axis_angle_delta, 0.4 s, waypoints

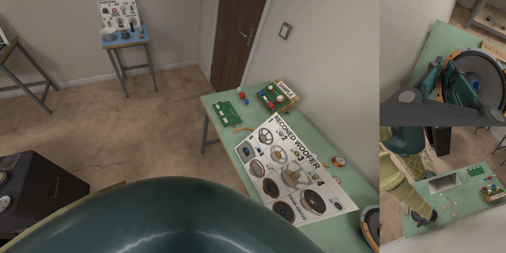R 618 -664 123, -32 -43 -85, -81 59 0, 13. Base. Camera 113 38 807, 51 32 -80, 53 -85 0

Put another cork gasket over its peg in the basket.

position: 0.0 0.0 0.0; rotation: -0.56 -0.56 -0.61 0.1; gripper: 2.8
base: 0.0 0.0 0.0
